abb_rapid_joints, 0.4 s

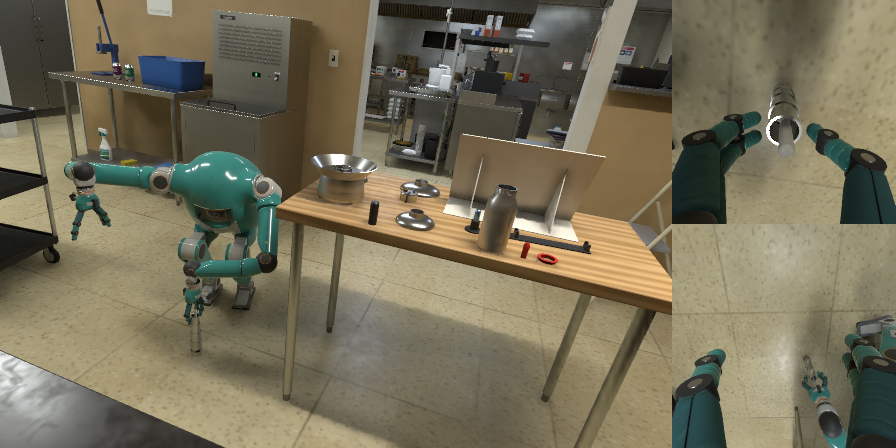R joints 55 99 14 116 102 -106 -123, 495 -380 578, 0 -1 -100, -97 26 0, 126, tips 0 -75 146, 12 74 147, -12 74 147. L joints 88 31 -70 97 -135 86 76, 458 -5 195, 1 -1 -100, 99 -13 1, 50, tips 0 34 146, 12 -33 147, -12 -33 147. Torso joints 9. Base. Camera 1926 582 1336, -92 -1 -40, -6 99 10
T_ROB_R: MoveAbsJ [54.6,99.5,14.4,115.6,102.1,-106.5,-123.5], vmax, fine, tool0;
T_ROB_R: g_MoveTo 126.1;
T_ROB_R: Set_thumb [0.0,-74.9,145.6];
T_ROB_R: Set_index [11.5,73.7,146.7];
T_ROB_R: Set_middle [-11.5,73.7,146.7];
T_ROB_L: MoveAbsJ [88.2,31.4,-70.0,96.6,-135.2,85.8,75.5], vmax, fine, tool0;
T_ROB_L: g_MoveTo 49.6;
T_ROB_L: Set_thumb [0.0,33.9,145.7];
T_ROB_L: Set_index [11.5,-33.0,146.7];
T_ROB_L: Set_middle [-11.5,-32.6,146.7];
Set_torso [9.3];
Set_base [0.0,0.0,0.0];

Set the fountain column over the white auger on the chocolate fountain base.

T_ROB_R: Set_index [11.5,73.6,146.8];
T_ROB_R: Set_middle [-11.5,73.6,146.8];
T_ROB_L: MoveAbsJ [89.3,32.7,-68.6,100.8,-133.4,89.3,76.9], vmax, fine, tool0;
T_ROB_L: Set_thumb [0.0,34.0,145.6];
T_ROB_L: Set_index [11.5,-33.3,146.7];
T_ROB_L: Set_middle [-11.5,-32.4,146.4];
Set_base [-0.1,0.1,0.0];
